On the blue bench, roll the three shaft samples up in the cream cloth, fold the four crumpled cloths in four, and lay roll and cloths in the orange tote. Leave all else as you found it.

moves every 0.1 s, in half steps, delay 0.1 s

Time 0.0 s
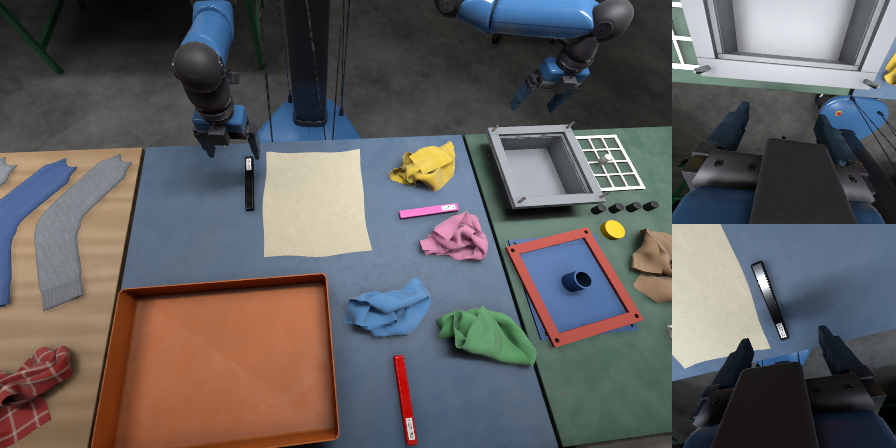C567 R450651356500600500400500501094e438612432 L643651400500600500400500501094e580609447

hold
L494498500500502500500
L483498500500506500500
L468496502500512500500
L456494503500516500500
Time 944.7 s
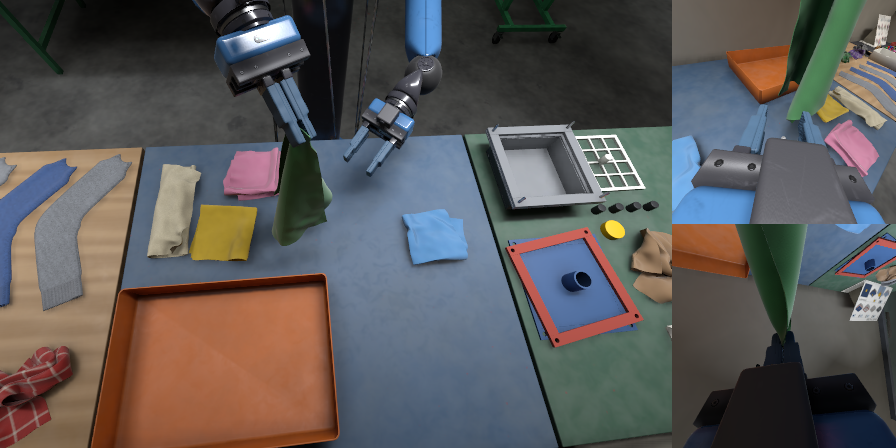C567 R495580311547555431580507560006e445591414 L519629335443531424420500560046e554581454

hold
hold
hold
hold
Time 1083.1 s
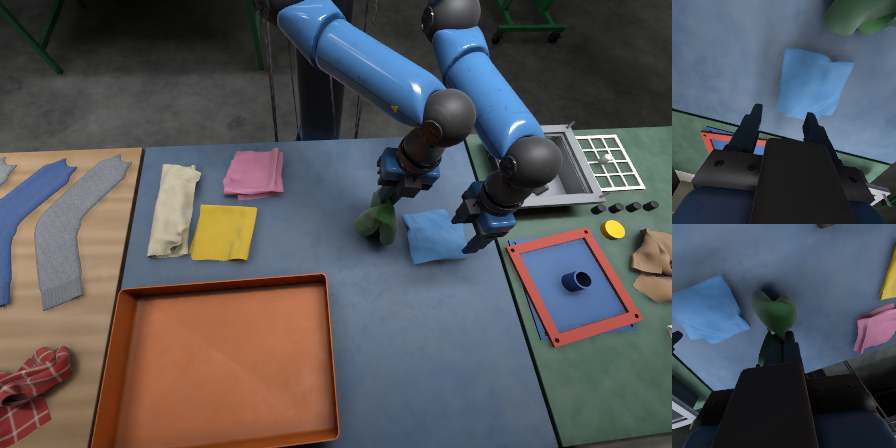C567 R534636321486599500401486502006e485573376 L576646304501599489488511599060e559587389

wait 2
R498498501500498500500
R497498499500496500500
R497498497500494500500 L500498500501500502500
R494498496500490500500 L500498500500500504500
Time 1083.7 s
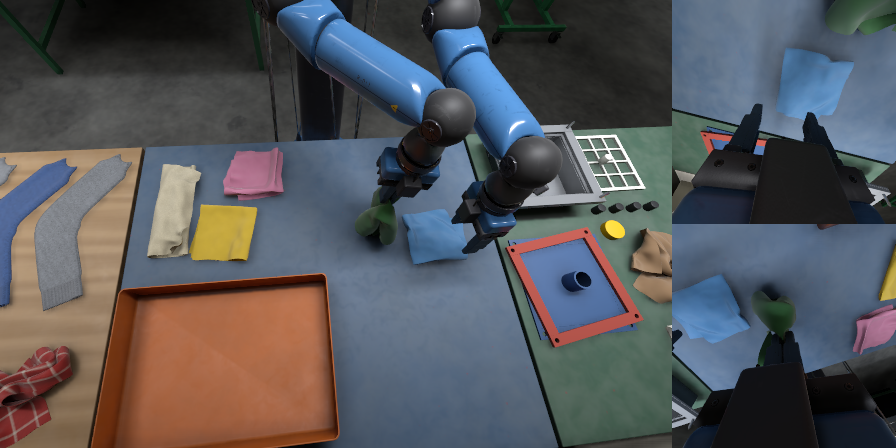C567 R534636321486599500401486500006e485573376 L577646304501599489488511599060e559587389

R491496495500488500500 L500498500500502504500
R491494493499484498500 L501500502500502504503
R490494491499482498500 L501498502499502507500
R488494492502480499500 L501498502499502509504
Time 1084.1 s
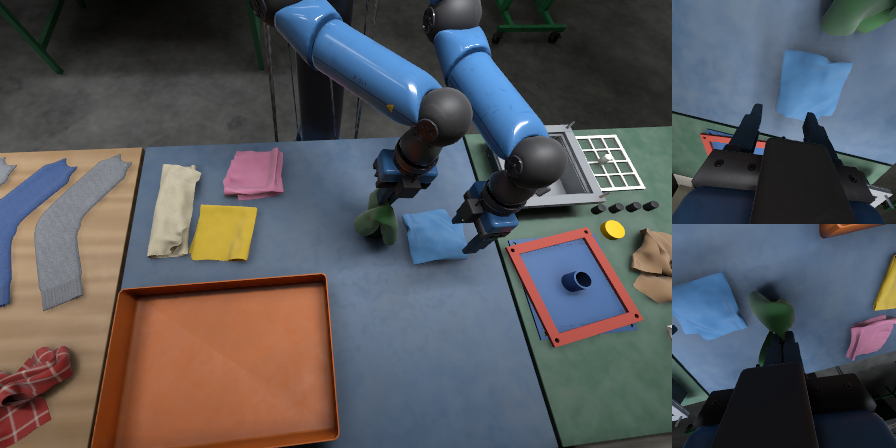C567 R533635320487599498401487491006e483574377 L577646304498599489488511599060e559587389

R488492492502478499500 L501498502499502509500
R489492489499478498500 L502498499499502507505
R489494489499478498500 L502498499500500506500
R488494492500478500500 L501498502500500506500
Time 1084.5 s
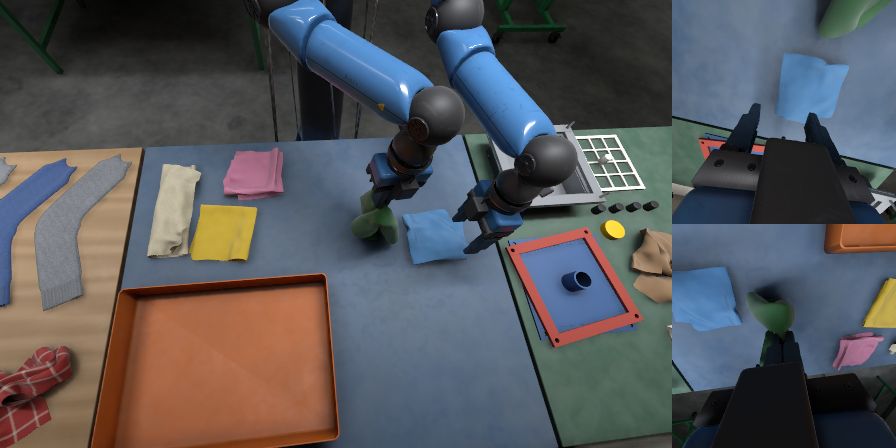C567 R530634318488599497404488475006e481575377 L577645304492599488489511599065e560587388

R487494490500478500500 L501498502499502509500
R489494489499478498500 L501498502499502509500
R489496489499478498500 L503498501499502507503
R489496489499478498500 L501498502499502507500
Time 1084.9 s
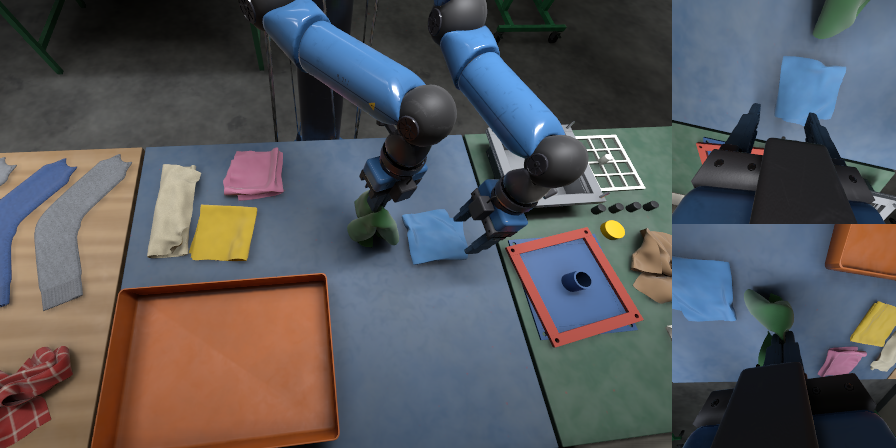C567 R528633316490599495409489459006e479576377 L577645305486598488489510599065e561587388

R489496489499480498500 L500498500499502509500
R489498489499480498500 L500498500499502509500
R489498489500478500500 L501496502499502507500
R489498489500478500500 L501496502500502506500
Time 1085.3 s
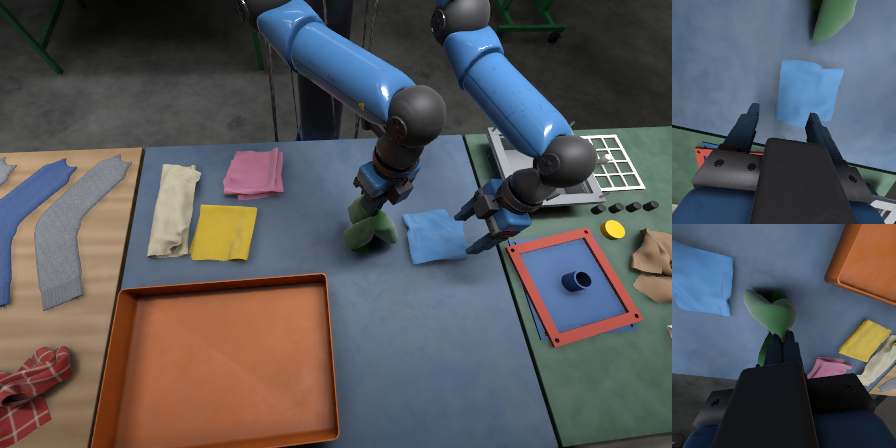C567 R525632313492599493417490445006e477577377 L577645305479597488490511599068e562587387

R491498488499478498500 L502498499500502506503
R490500487499478498500 L502498499499502507500
R490500487499478498500 L501498502499502509500
R491498488499478498500 L501498502499502509500
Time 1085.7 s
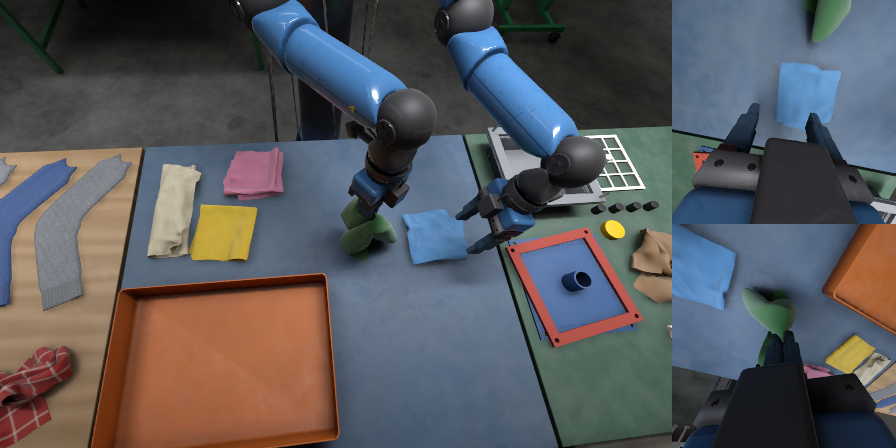C567 R523632310494599492428490432006e476577377 L578644305474596488491511599070e564586387

R491498488499478498500 L501498502499502507500
R489500489499480498500 L501498502499500507500
R489500489497480499500 L503496501501500508500
R491500488498478501500 L501496502501502508503
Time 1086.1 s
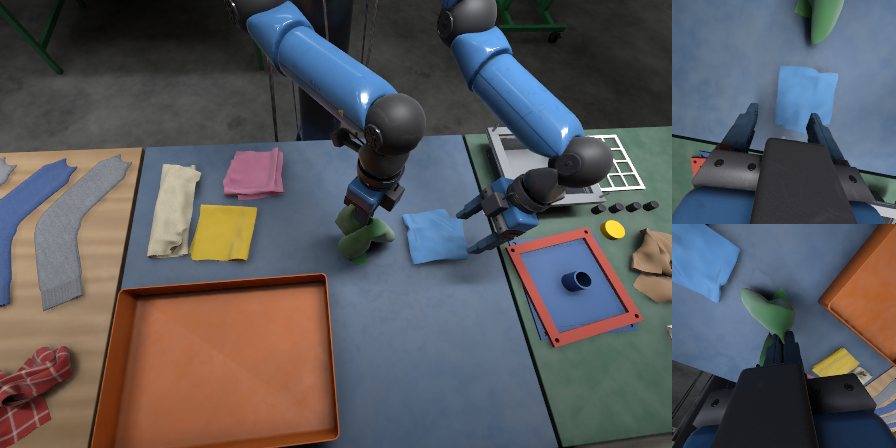C567 R521632308497600490440491421006e474578377 L578644305469594487491511599071e565586386

R493500488498478501500 L500498500499502507500
R493500488498478501500 L502498499499502507504
R494502490498478501500 L503496501499502507500
R494502491499478503500 L501496502499502507500
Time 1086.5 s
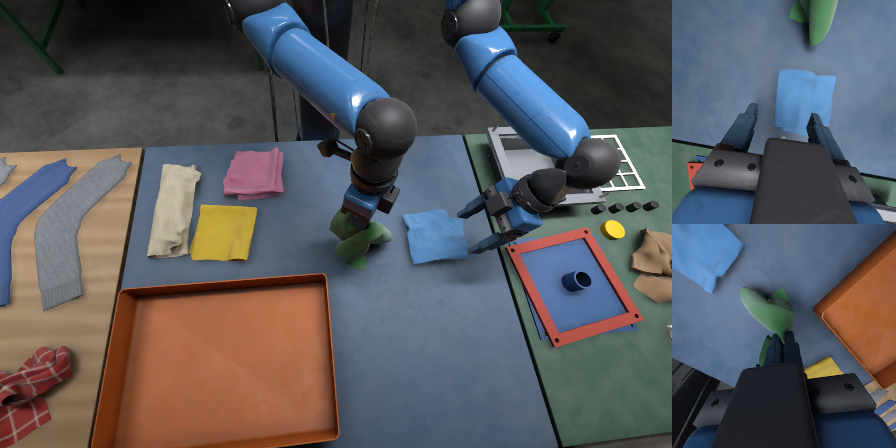C567 R519632305499599489454489412006e473578376 L578644305463592487492510599075e566585385

R494502491499478503500 L501498502499502509500
R494500490498478501500 L501498502499502509503
R496502489498478501500 L501498502499502509500
R496502491499478503500 L502496499500502506500
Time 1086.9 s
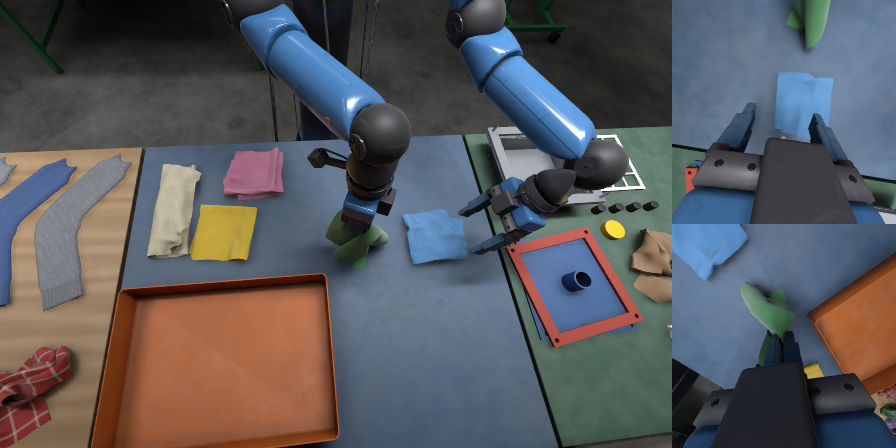C567 R518633303499599488469488406006e472578375 L578643305457589487493511599078e568585384

R496502491499480503500 L502496499500502506500
R496502491499480503500 L501498502499502507500
R496500491499480503500 L501498502499502507500
R495500493499484503500 L501498502500500506503
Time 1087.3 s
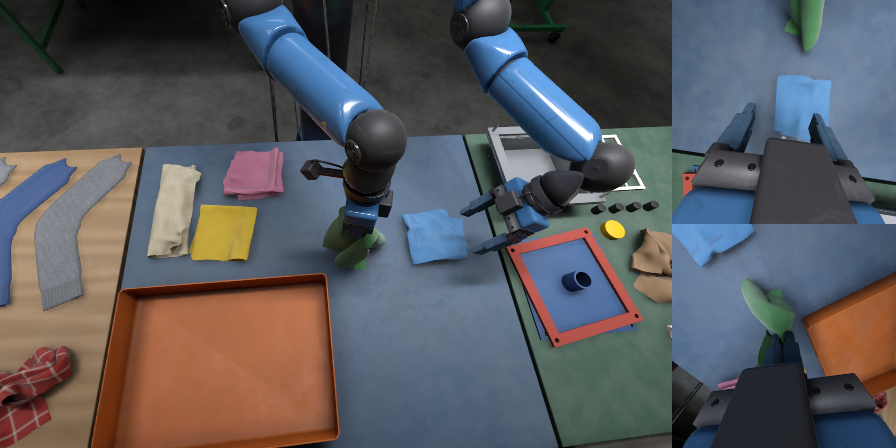C567 R517634301500599487485487402006e472577374 L579643305452587488494511599078e569584383

R496500495499488503500 L501498502500500504500
R499500496498490501500 L500498500500502504500
R499500498498492501500 L500498500
R499500498
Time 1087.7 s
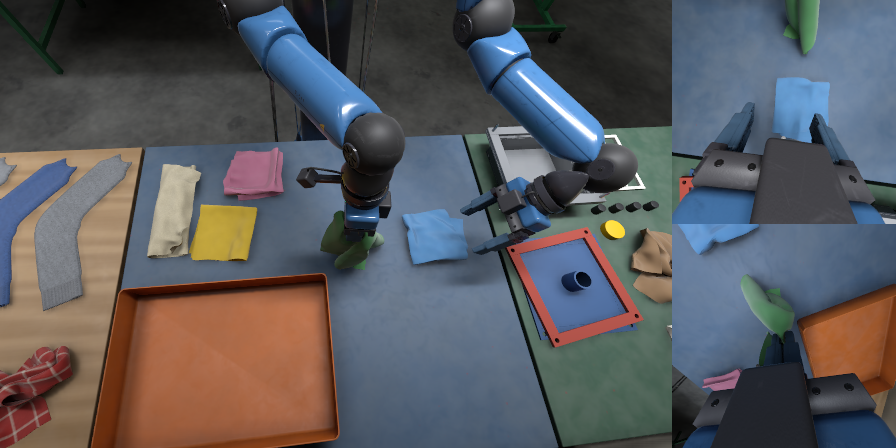C567 R517634299500599486496486401006e472577374 L579642306448585488494511599081e570584382

R500500500500498500500
R500500500500498500500
hold
hold
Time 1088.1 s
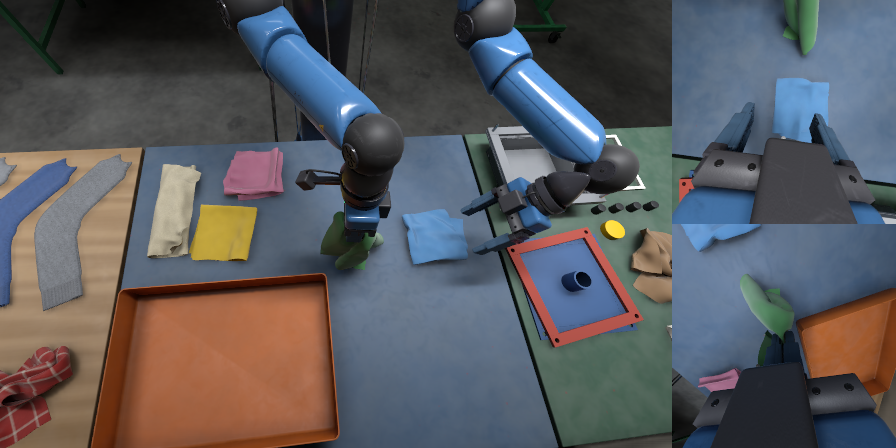C567 R516634299500599486499486401006e472577374 L579642306448585488495511599081e571584382

hold
hold
hold
hold
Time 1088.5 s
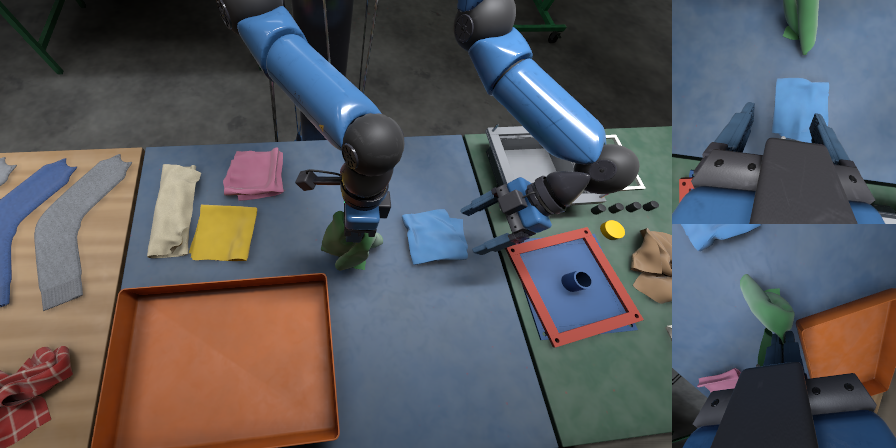C567 R516634299500599486499486401006e472577374 L579642305448585488495511599081e571584382

hold
hold
hold
hold
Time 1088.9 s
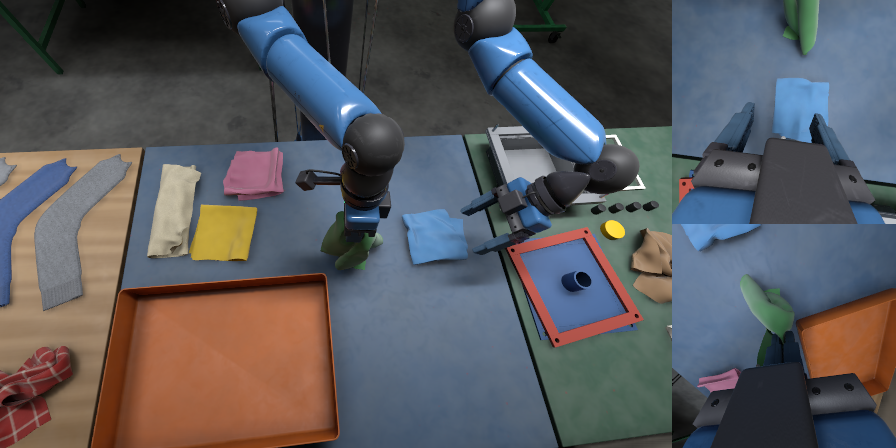C567 R516634299500599486499486401006e472577374 L579642306448585488495511599081e571584382

hold
hold
hold
hold
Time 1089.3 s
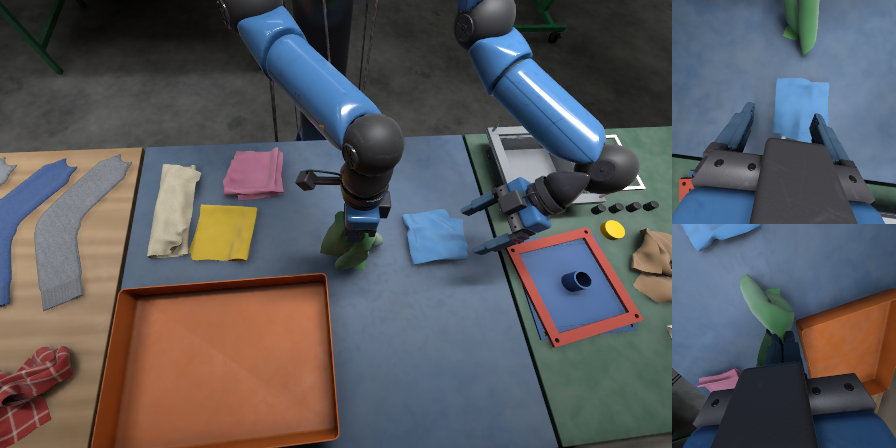C567 R516634299500599486499486401006e472577374 L579642305448585488495511599081e571584382

hold
R499494503 L498498501499498503497
R499486503497500499500 L495496504500498504495
R498480505495500498500 L493494505500498506500
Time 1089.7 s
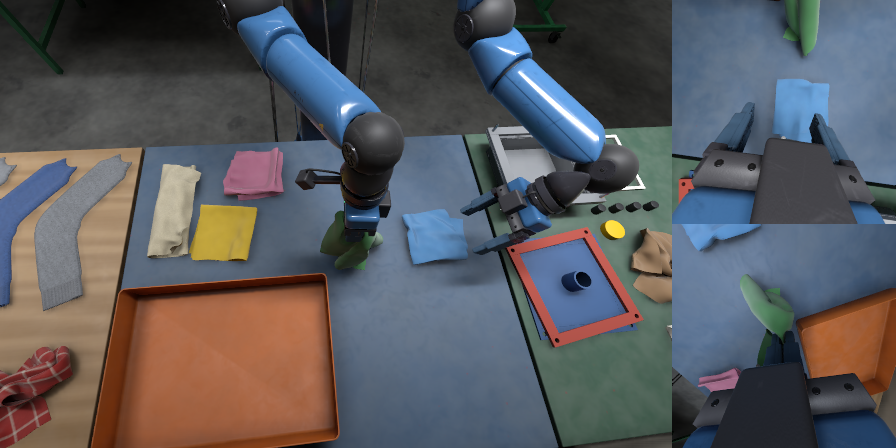C567 R516633299500599485499485401006e472577374 L579642306447584487494511599081e571584382

R496476506495500498500 L491492506499496507500
R494470507494500496500 L488490509497494510494
R495462509492498497500 L487490510498494512489
R494456511490498496500 L485488510500492515500
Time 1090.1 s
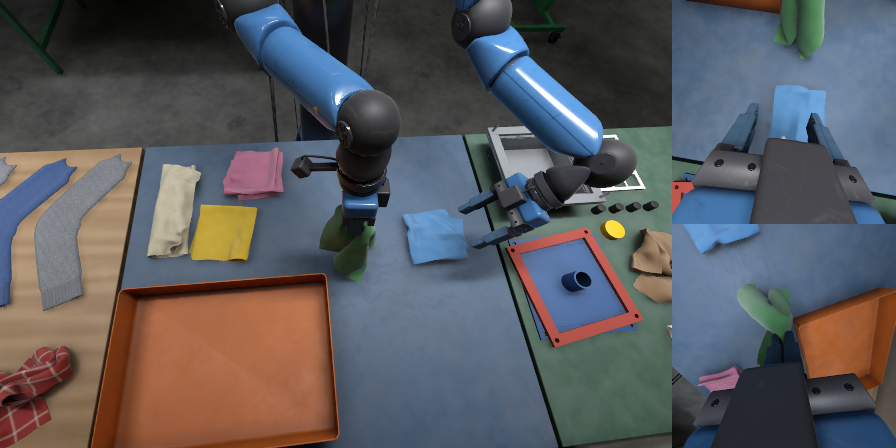C567 R515626301503598480499480402006e470580378 L576640307442580484489511599065e570585385

R494452511490498496500 L483486511498492516494
R491452510489498494500 L479486513498492516500
R488452509487498494500 L477486512499490518496
R481454512486498493500 L468486513499490518500
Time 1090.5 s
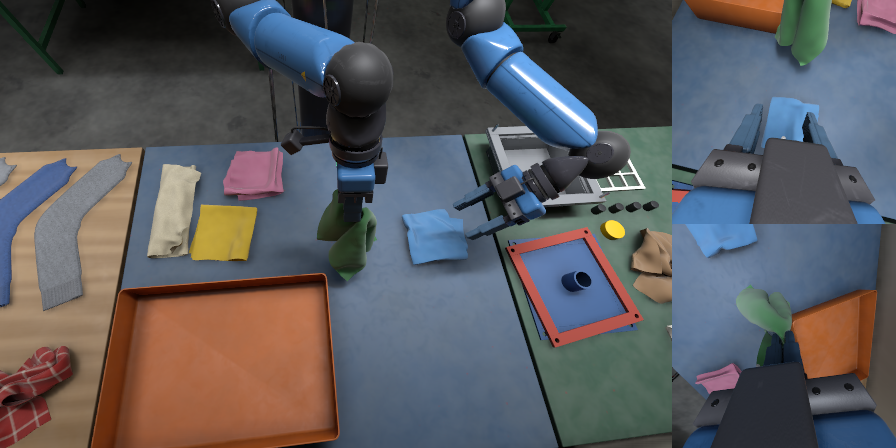C567 R514617303507596472499472404006e467582382 L573637309434573480482511598055e569586388

R477454512486498491500 L461486516498492516495
R474456510484496491500 L459486516496492517500
R476456510484496491500 L459488516497490519496
R476456510484496491500 L461488516499490518500
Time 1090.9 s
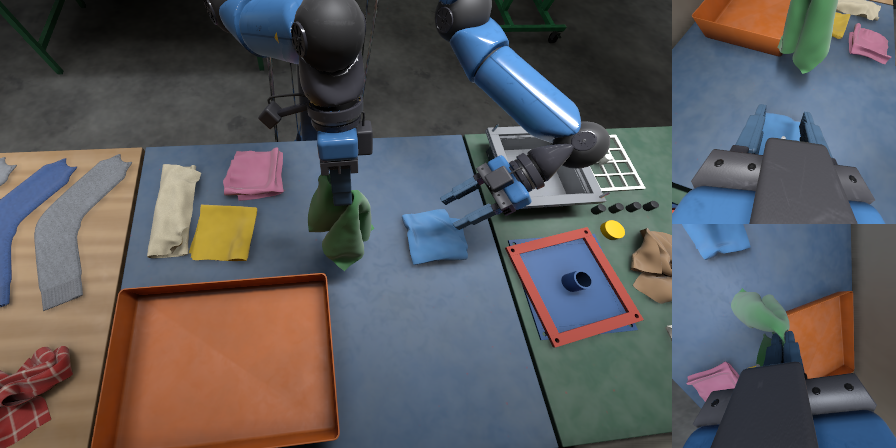C567 R509607305514591462499461408006e462586388 L564635313427563474474510596046e565588394

R476454510484496491500 L461486516499490518495
R476456510484496491500 L461486516497490519500
R475456512484496491500 L461488516497492519497
R474456510486496491500 L457490517499492518500
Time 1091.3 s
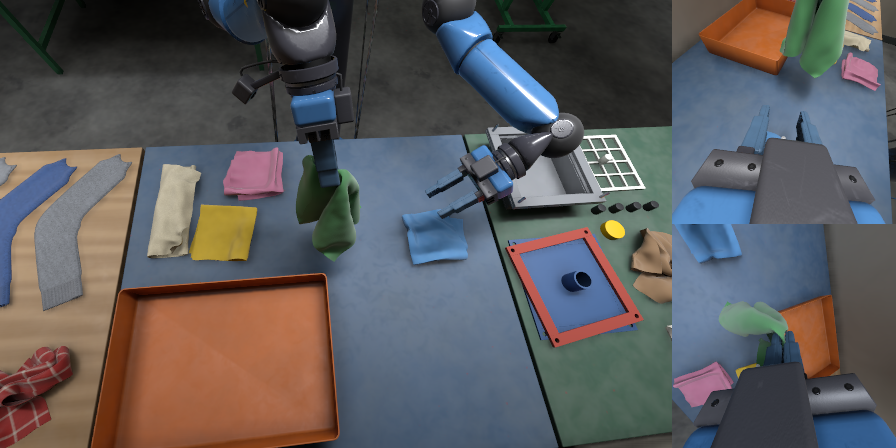C567 R504597307521585451499450413006e457588394 L556632316422553467466507594038e560590402

R475458508486494491500 L454490519500492515497
R475462508486494493500 L452492519499492513500
R477462507486494493500 L453492517497492514500
R478464504486494493500 L457494515497494514500
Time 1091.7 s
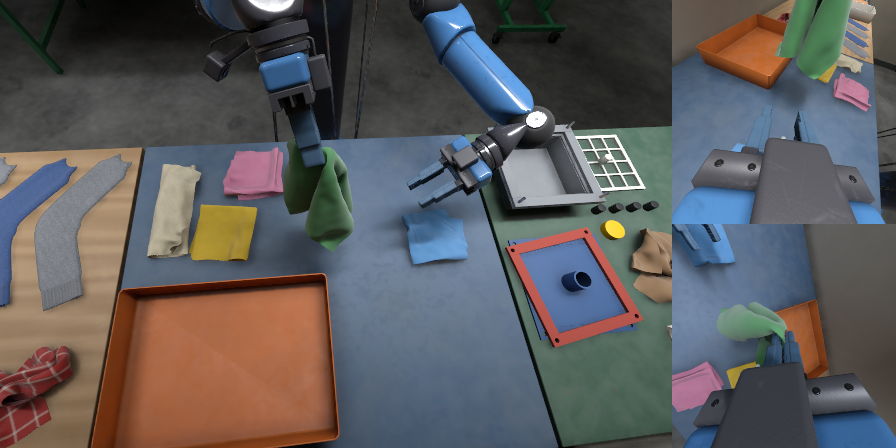C567 R498588309528578444499442419006e453589400 L546630320418543462459504591035e555591410

R481470506488494492500 L463494515498494512496
R484476504491496493500 L468494513499496509500
R489480504492496497500 L474496510499496507500
R491484504495498498500 L481498507
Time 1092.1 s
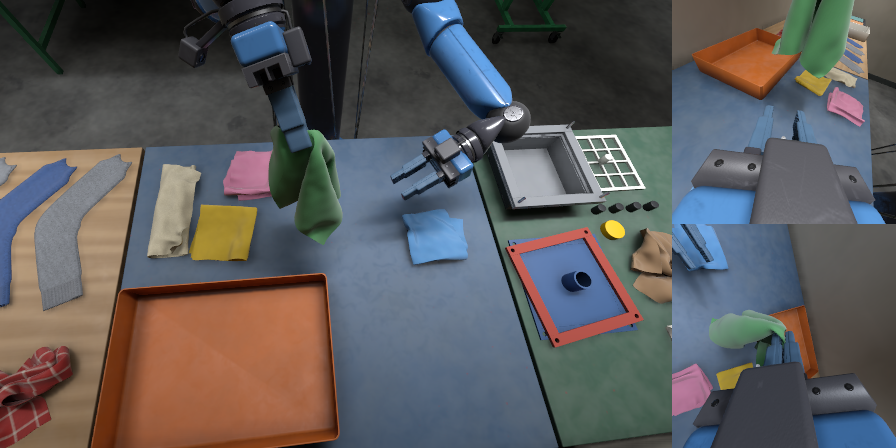C567 R494582310535571439499435424006e450590403 L538629323417536458456501590031e551591417

R494488502497498497500 L487498505500498504500
hold
L498500501
hold
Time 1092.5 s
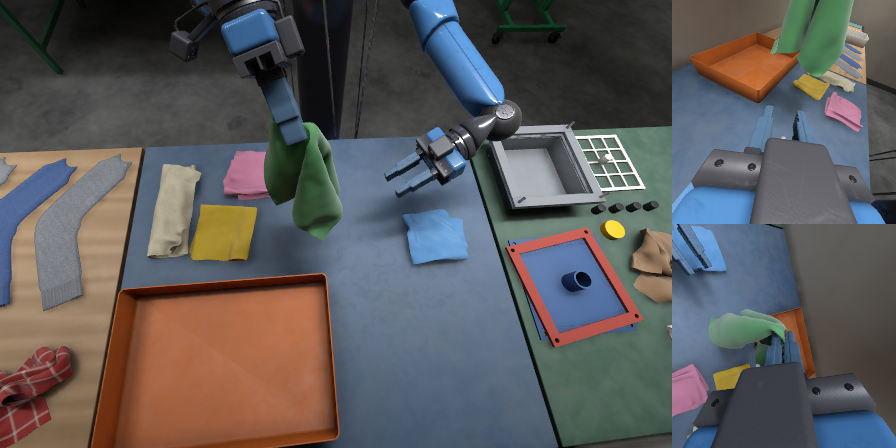C567 R493580311537569438499433426006e449590405 L535628324416534457454501589031e550591419

hold
hold
hold
hold
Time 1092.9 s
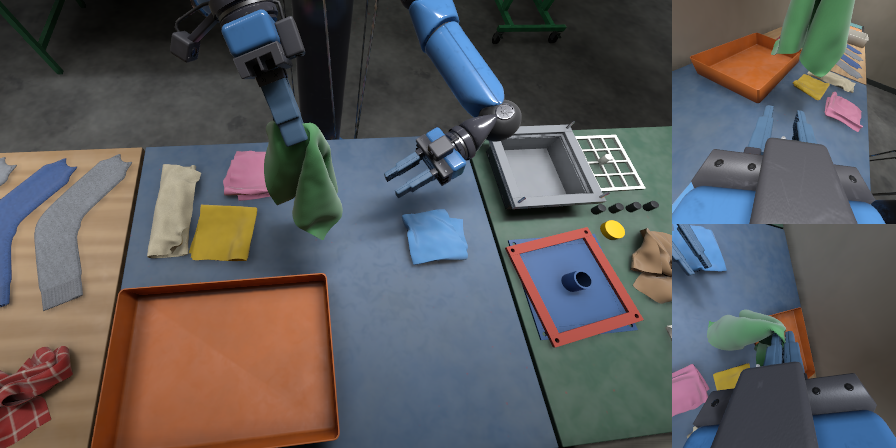C567 R493580311536569438499433426006e449590405 L535629324416534457454500589031e550591419

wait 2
L499498496
L495496493
L490496491499500503500
L486494486497498503500
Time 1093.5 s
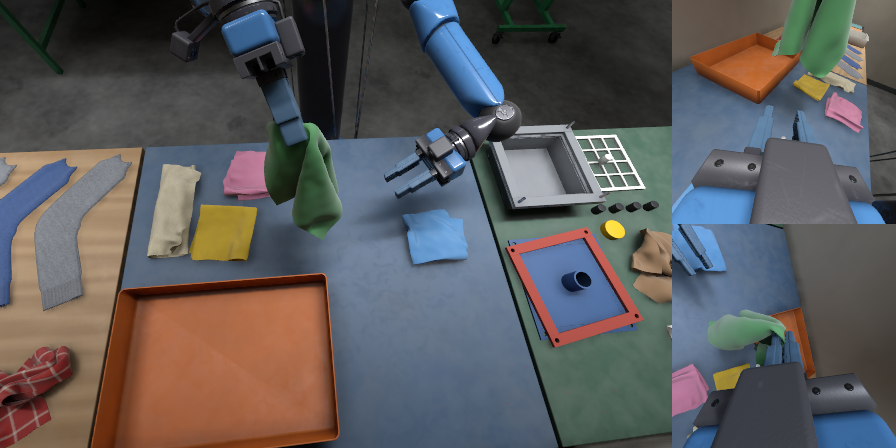C567 R493580311536569438499433426006e449590404 L535628323416534457454500589031e550591419

L480492482497498503500
L478490478498498505497
L473488476498498505497
L469488471496498506500
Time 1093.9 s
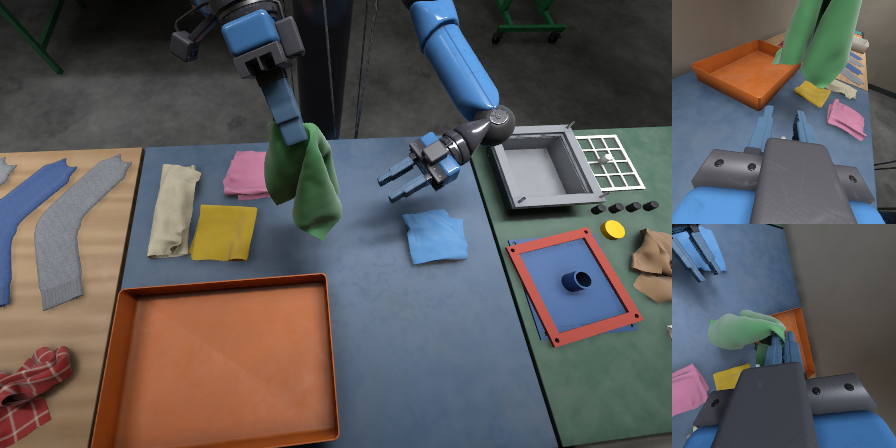C567 R493580311536569438499433426006e449590404 L531627319416531455453501588031e551591418

L468488470497498508500
L470486469497498508500
L470488469496498506500
L468490470496498506500
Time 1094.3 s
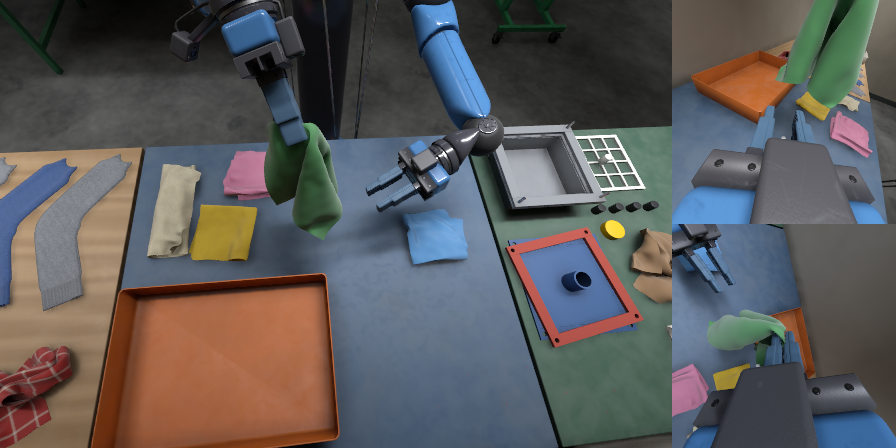C567 R493580311536569438499433426006e449590404 L524624312415525454452500588028e553591415

L467494470498498505500
L467498472498500505500
L471500475498500505500
L475500475497500503500
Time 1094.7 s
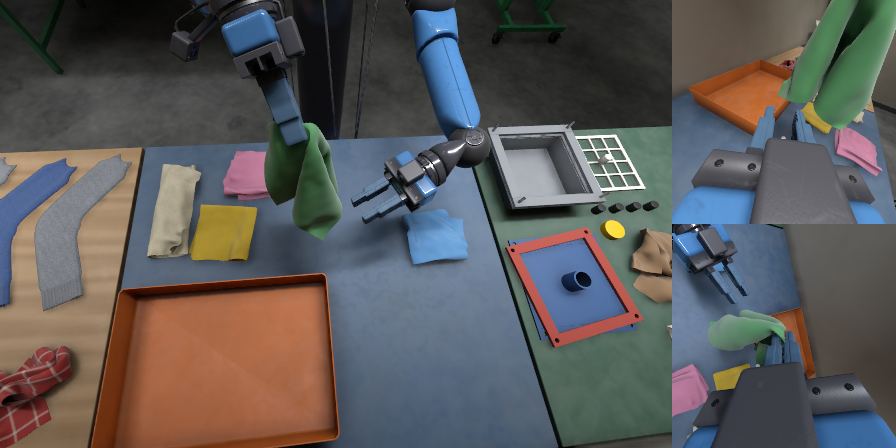C567 R493580311536569438499433426006e449590404 L517623306414521452451500587028e554591410

L478500483
L484500487499500503500
R498498501 L490500491
L493500494
